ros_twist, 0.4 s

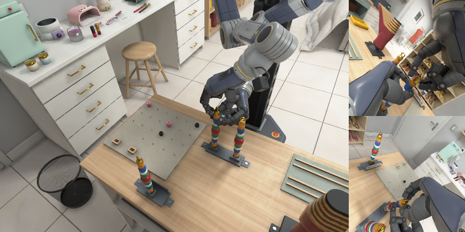R 559 49 194, 0 0 -100, 36 -93 0, 23, tips 15 28 124, 23 66 125, 7 66 125, -10 40 66, -21 39 60. L 556 49 155, 85 -50 -17, -51 -86 0, 6, tips 15 -33 124, 15 -62 125, 7 -45 63, -10 -43 56, -22 -42 51. Base. Camera 992 237 652, -55 -45 -71, -55 83 -9

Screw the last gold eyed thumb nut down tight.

right_twist: {linear: {x: 0.002, y: -0.003, z: 0.001}, angular: {x: 0.00, y: 0.01, z: 1.49}}
right_gripper: {position: 0.023}
right_thumb: {thumb_x: 0.000, thumb_y: 0.000, thumb_z: 0.000}
right_index: {index_x: 0.000, index_y: 0.000, index_z: 0.000}
right_middle: {middle_x: 0.000, middle_y: 0.000, middle_z: 0.000}
right_ring: {ring_x: 0.000, ring_y: 0.000, ring_z: 0.000}
right_little: {little_x: 0.000, little_y: 0.000, little_z: 0.000}
left_twist: {linear: {x: 0.000, y: 0.000, z: 0.000}, angular: {x: 0.00, y: 0.00, z: 0.00}}
left_gripper: {position: 0.000}
left_thumb: {thumb_x: 0.000, thumb_y: 0.000, thumb_z: 0.000}
left_index: {index_x: 0.000, index_y: 0.000, index_z: 0.000}
left_middle: {middle_x: 0.000, middle_y: 0.000, middle_z: 0.000}
left_ring: {ring_x: 0.000, ring_y: 0.000, ring_z: 0.000}
left_little: {little_x: 0.000, little_y: 0.000, little_z: 0.000}
cmd_vel: {linear: {x: 0.000, y: 0.000}, angular: {z: 0.000}}
